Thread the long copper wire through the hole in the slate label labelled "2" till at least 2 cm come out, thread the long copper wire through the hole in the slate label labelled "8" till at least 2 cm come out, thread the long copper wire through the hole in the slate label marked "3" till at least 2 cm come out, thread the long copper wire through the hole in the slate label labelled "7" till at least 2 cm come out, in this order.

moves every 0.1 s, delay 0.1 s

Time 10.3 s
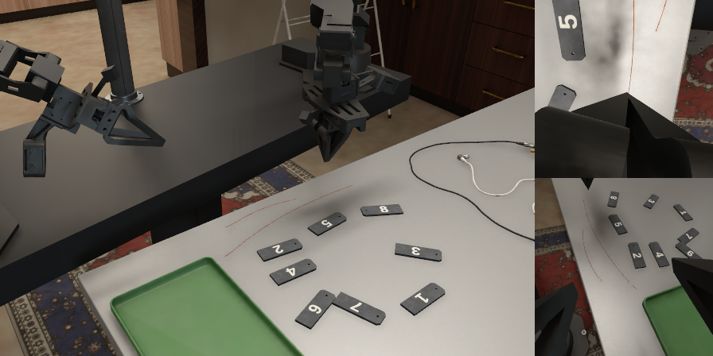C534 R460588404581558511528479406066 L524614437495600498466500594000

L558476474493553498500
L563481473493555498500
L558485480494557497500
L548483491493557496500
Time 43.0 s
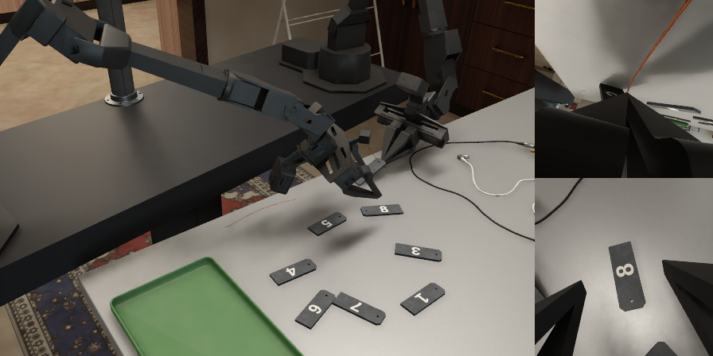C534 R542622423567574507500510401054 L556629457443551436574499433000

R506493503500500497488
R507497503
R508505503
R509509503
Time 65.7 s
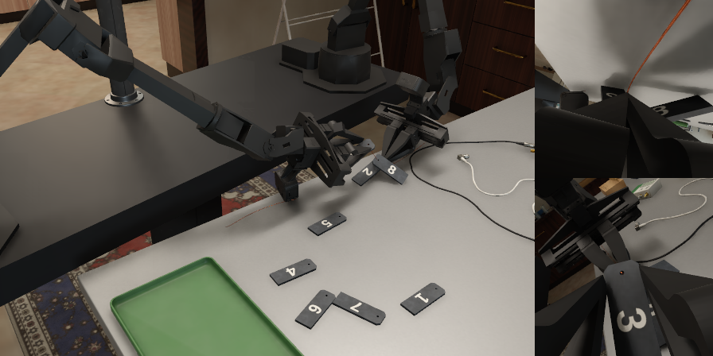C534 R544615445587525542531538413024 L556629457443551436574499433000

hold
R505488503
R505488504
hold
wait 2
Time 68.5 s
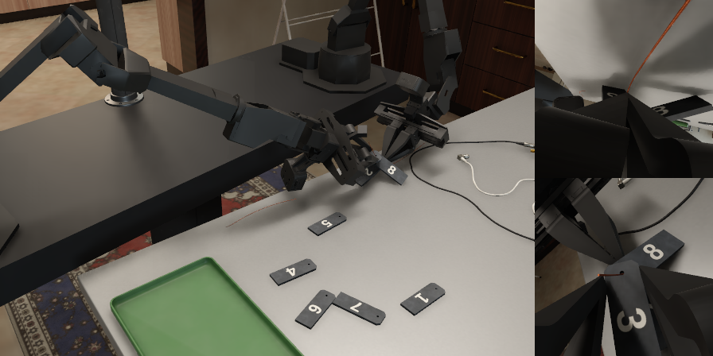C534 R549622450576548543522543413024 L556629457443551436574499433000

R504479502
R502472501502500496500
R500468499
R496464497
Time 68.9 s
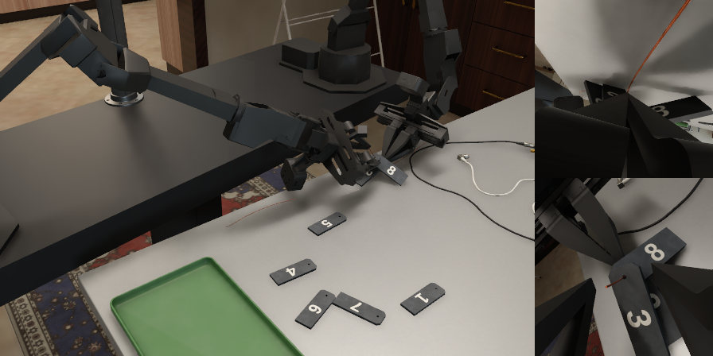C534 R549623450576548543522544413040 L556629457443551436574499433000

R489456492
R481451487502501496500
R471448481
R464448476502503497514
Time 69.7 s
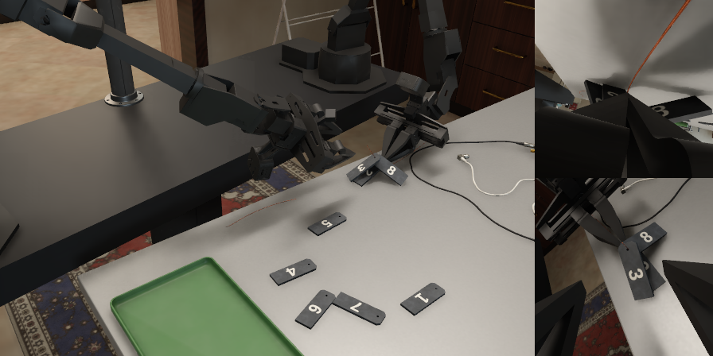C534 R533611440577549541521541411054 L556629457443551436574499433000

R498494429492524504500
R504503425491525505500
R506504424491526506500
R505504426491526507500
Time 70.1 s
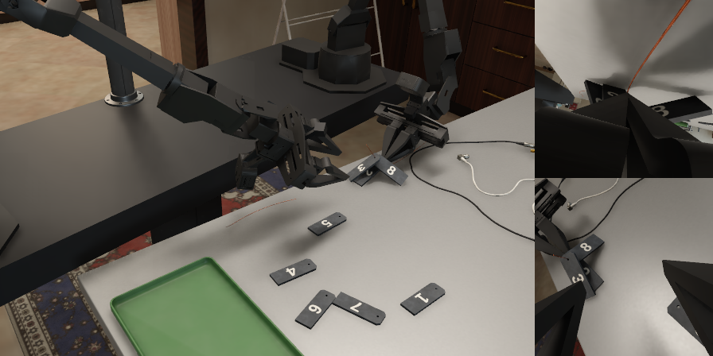C534 R530613421580557518497534406054 L556629457443551436574499433000

R504503427492526508500
R505503427493526508500
R505502425495526508500
R505501423496526508500
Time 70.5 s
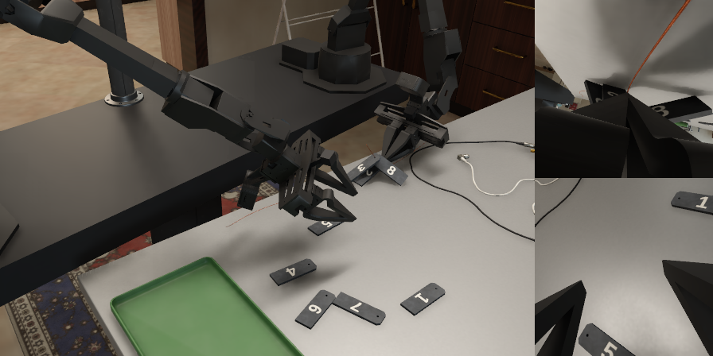C534 R530617398575565490469522407054 L556629457443551436574499433000

R505501424496524508500
R505501428498523507500
R506500442499518505500
R506497459499513503500
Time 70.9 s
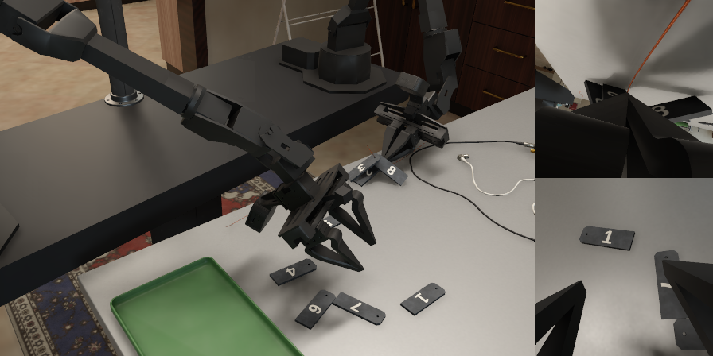C534 R530620374562572468444513418054 L556629457443551436574499433000

R506494477500507501500
hold
R506490497
hold
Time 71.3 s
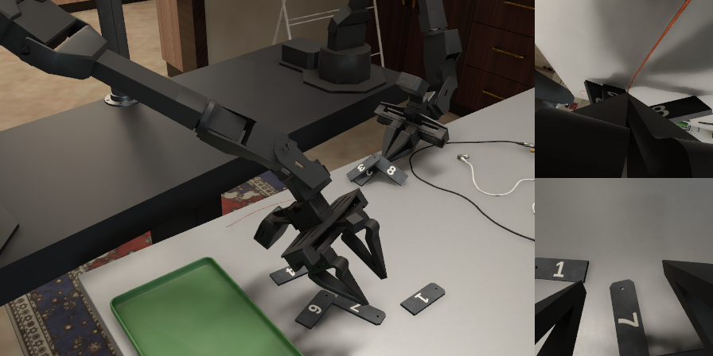C534 R530622364554575462434509425054 L556629457443551436574499433000

hold
R506492498499500498488
R507497498
R510505499
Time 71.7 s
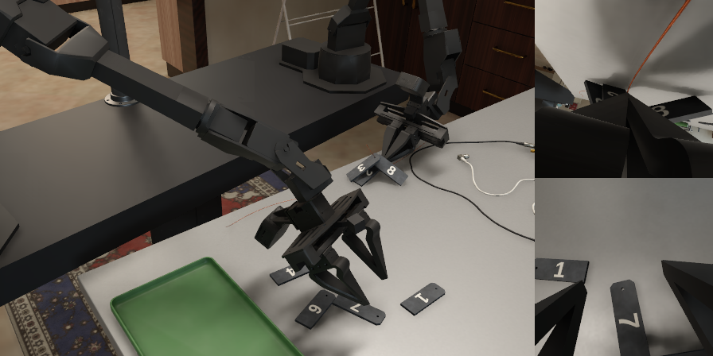C534 R530623364554575462434510425042 L556629457443551436574499433000

R513513500499500497500
R515516501
R515516502
R512511503499499497500
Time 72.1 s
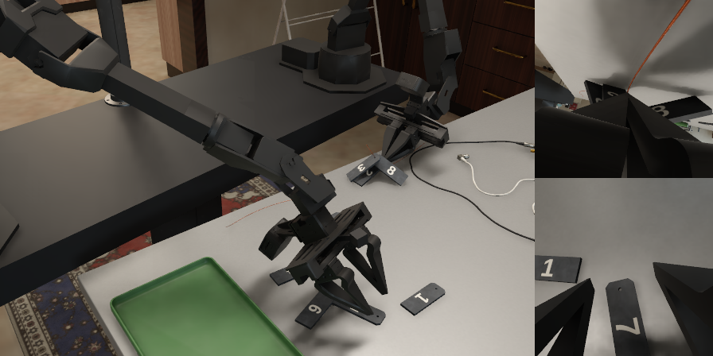C534 R532629363554575461433509426042 L556629457443551436574499433000

R509507503
R508500502
R508495502
R508492501
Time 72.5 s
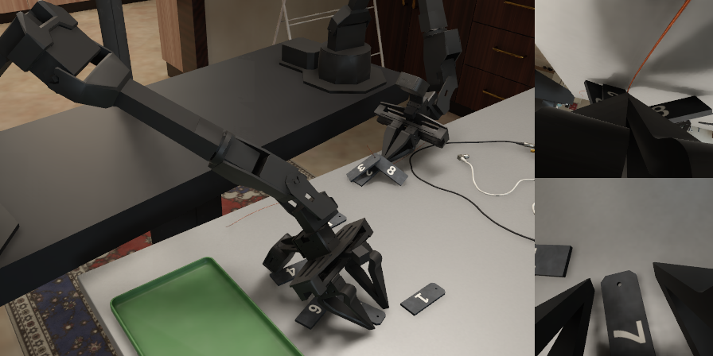C534 R533635363554575461433509426042 L556629457443551436574499433000

R507492501500500497460
R507492501500500497460
R507492501500500498460
R507492502500499498490
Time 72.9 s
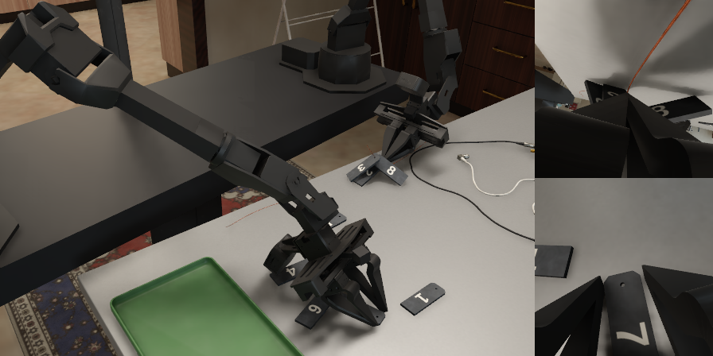C534 R533635363554574460433509426024 L556629457443551436574499433000

R506492502500499498490
R505492502500500498490
hold
hold
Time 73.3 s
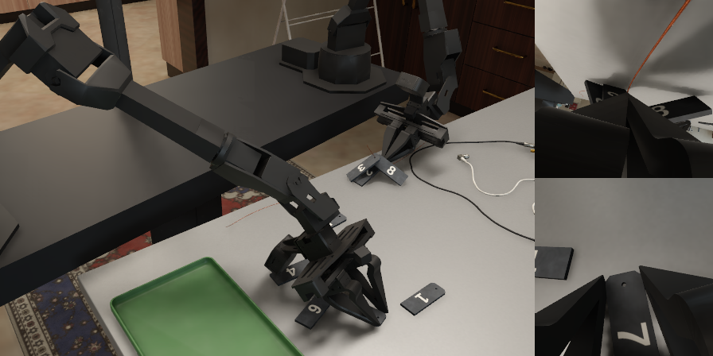C534 R533635363554574461434509426024 L556629457443551436574499433000

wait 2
R504479501500500497500
R503467500499500496500
R502455502499499495500
R502444506499496494500
R505441516499490491500
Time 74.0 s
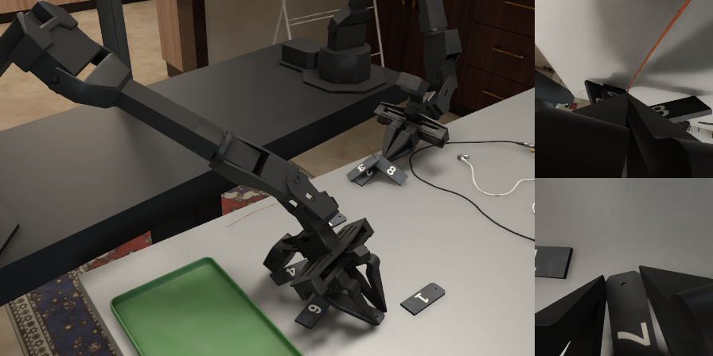C534 R533634363554575460434508426024 L556629457443551436574499433000

R508445527499484489500
R514452541499477485500
R518457551499471483500
R518467558500467482500
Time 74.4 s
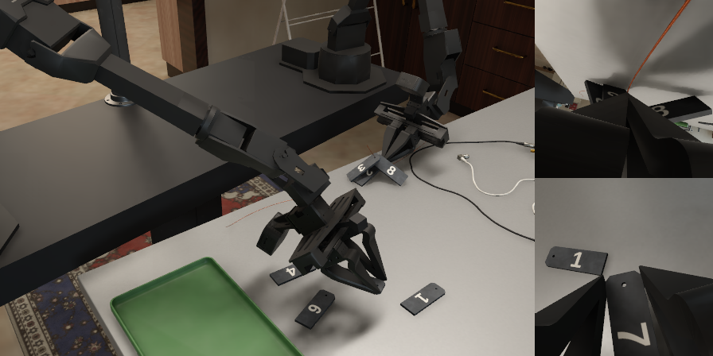C534 R533623369563571468445512418024 L556629457443551436574499433000

R517474560501466482500
R519472561502465480500
R521464564503464477500
R522462569504463476500
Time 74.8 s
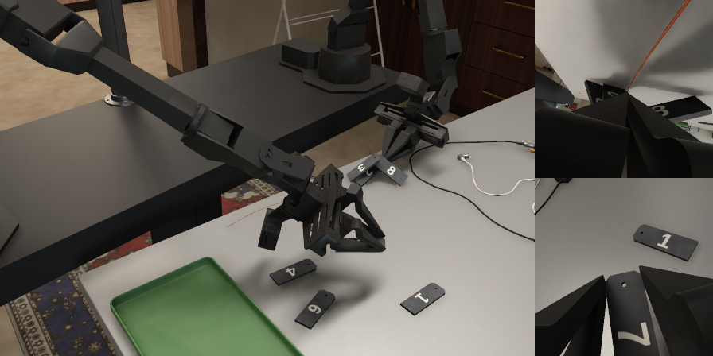C534 R538620387580559494479519404024 L556629457443551436574499433000

R519466572504462476500
R518471572504462476500
R517470567504464477500
R513473554503471480500
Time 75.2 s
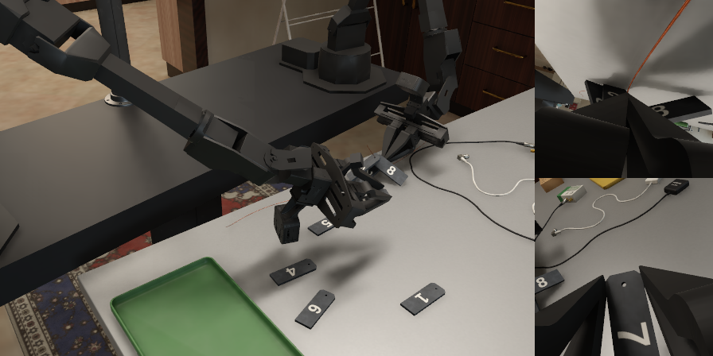C534 R544613408587538531523523405024 L556629457443551436574499433000

R510477538502479484500
R507481523502487489500
hold
hold
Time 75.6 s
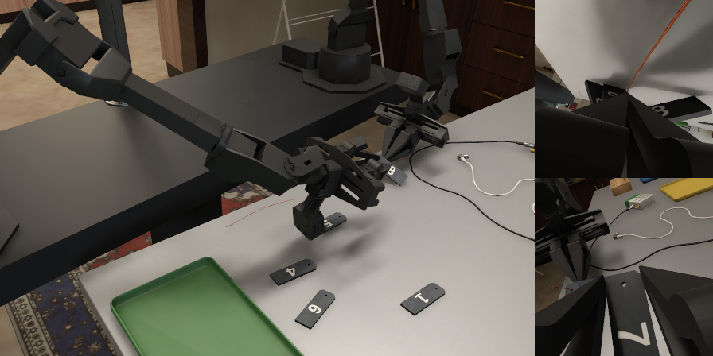C534 R547609422581523554551519416024 L556629457443551436574499433000

hold
hold
R501480504500500496500
R498475508
R494475515501501496500
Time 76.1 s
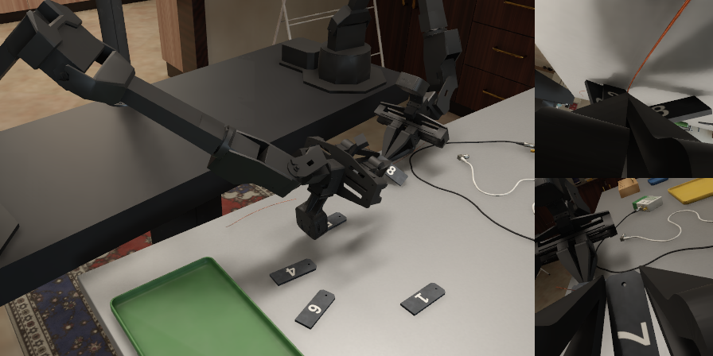C534 R547608423580522556553519417024 L556629457443551436574499433000

R491476523
R490476530
R489479534
R489482533
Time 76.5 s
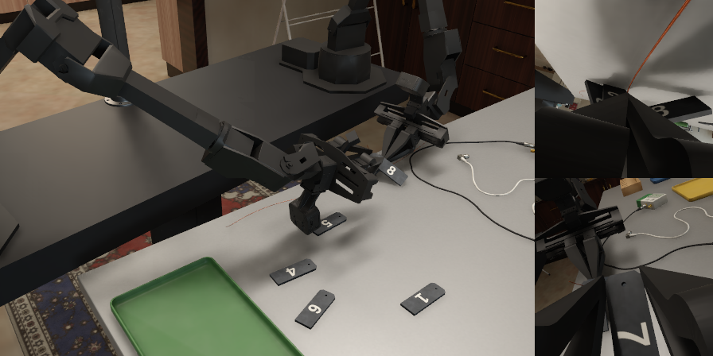C534 R544609428580522556552519417024 L556629457443551436574499433000

R489482529501501497500
R492481523
R495478516
R498476509
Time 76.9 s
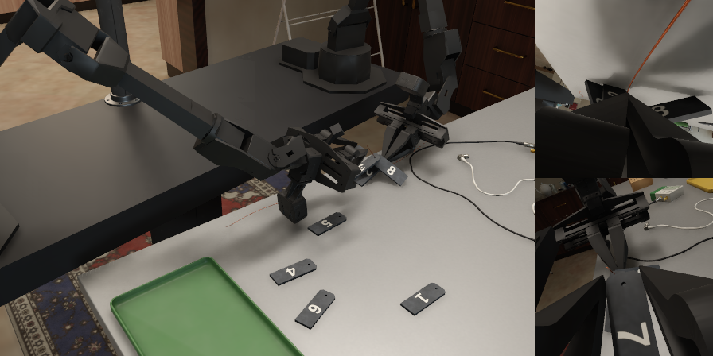C534 R540612438580523556552519417024 L556629457443551436574499433000

hold
hold
hold
R508478504501500496500
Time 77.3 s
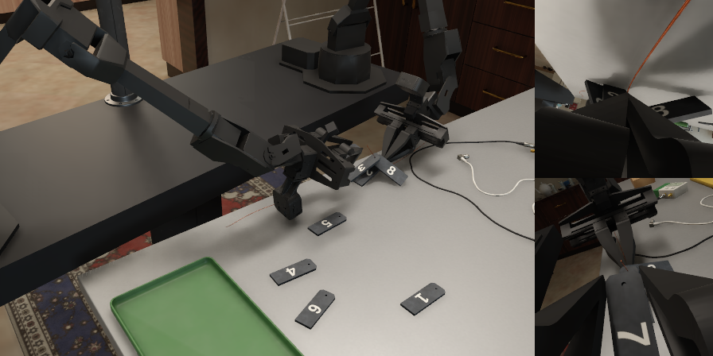C534 R539613440580523555552519417024 L556629457443551436574499433000

R513481507501500497500
R516480509
R515483510501500498500
R512487509
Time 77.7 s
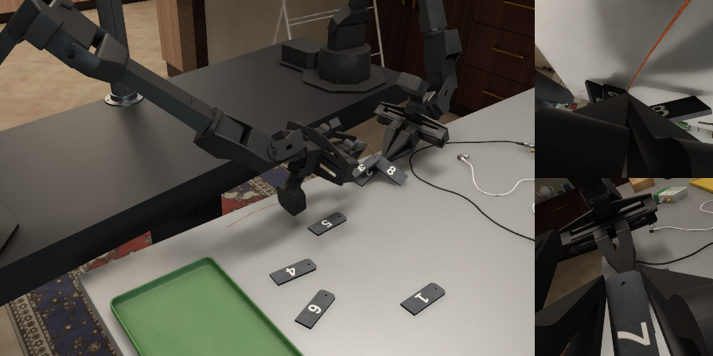C534 R541611441580522555552520417024 L556629457443551436574499433000

R510489508
R508492507500499497500
R507492507
hold
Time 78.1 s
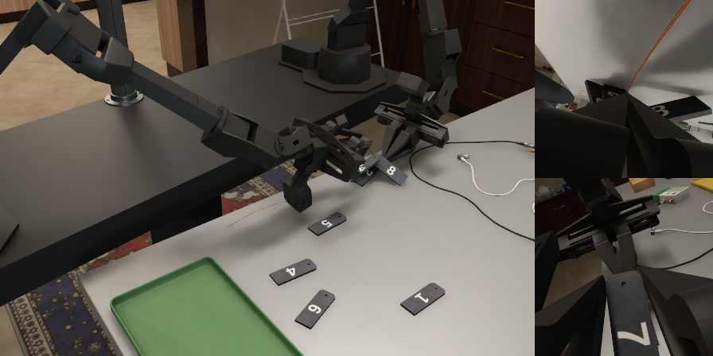C534 R543611443580523555552520417024 L556629457443551436574499433000

hold
R504488503
hold
hold
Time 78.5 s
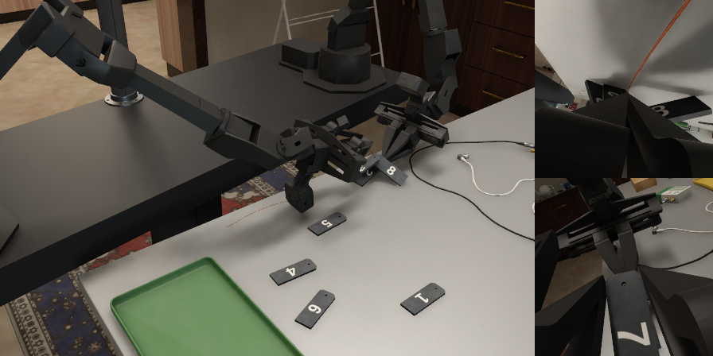C534 R544612443580523556552520417024 L556629457443551436574499433000

R504489503
R505489504
R505490505
R506489505
R505489505
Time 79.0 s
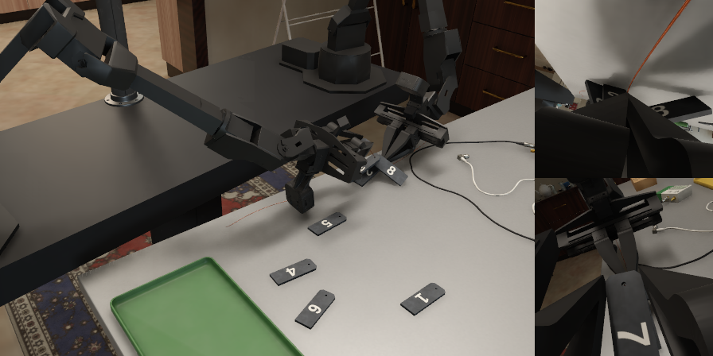C534 R544612444580523556552520417024 L556629457443551436574499433000

R505489504
R505489503
R505489503
hold
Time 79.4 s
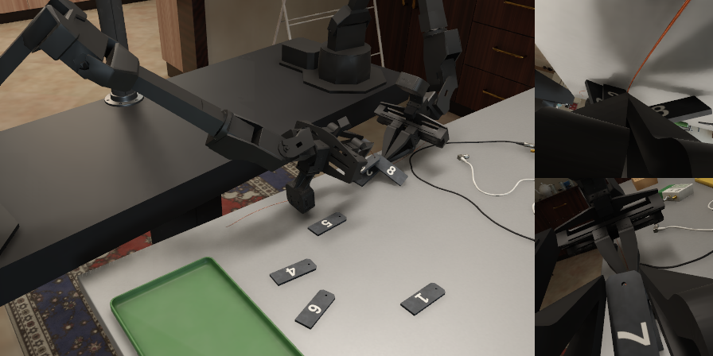C534 R544613445580523556552519417024 L556629457443551436574499433000

hold
hold
R505488503
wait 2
R505487502
